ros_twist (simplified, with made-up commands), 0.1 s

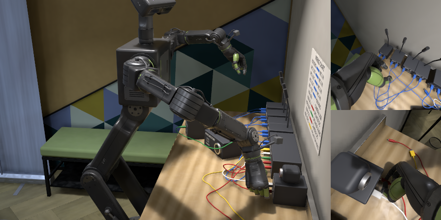R 550 -313 28, 31 37 -88, 10 -93 -36, 0, tips 19 36 106, 19 55 109, 6 45 62, -10 44 55, -22 42 51. L 418 390 292, 29 -47 -83, -60 -77 23, 13, tips 15 -27 124, 15 -67 125, 7 -43 74, -10 -40 66, -21 -39 60. Base. Camera 454 -1557 794, -21 91 -35, 98 22 0

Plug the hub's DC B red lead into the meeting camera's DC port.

right_twist: {linear: {x: 0.006, y: 0.002, z: -0.001}, angular: {x: 0.00, y: 0.00, z: 0.00}}
right_gripper: {position: 0.000}
right_thumb: {thumb_x: 0.000, thumb_y: 0.000, thumb_z: 0.000}
right_index: {index_x: 0.000, index_y: 0.000, index_z: 0.000}
right_middle: {middle_x: 0.000, middle_y: 0.000, middle_z: 0.000}
right_ring: {ring_x: 0.000, ring_y: 0.000, ring_z: 0.000}
right_little: {little_x: 0.000, little_y: 0.000, little_z: 0.000}
left_twist: {linear: {x: 0.000, y: 0.000, z: 0.000}, angular: {x: 0.00, y: 0.00, z: 0.00}}
left_gripper: {position: 0.013}
left_thumb: {thumb_x: 0.000, thumb_y: 0.000, thumb_z: 0.000}
left_index: {index_x: 0.000, index_y: 0.000, index_z: 0.000}
left_middle: {middle_x: 0.000, middle_y: 0.000, middle_z: 0.000}
left_ring: {ring_x: 0.000, ring_y: 0.000, ring_z: 0.000}
left_little: {little_x: 0.000, little_y: 0.000, little_z: 0.000}
cmd_vel: {linear: {x: 0.000, y: 0.000}, angular: {z: 0.00}}
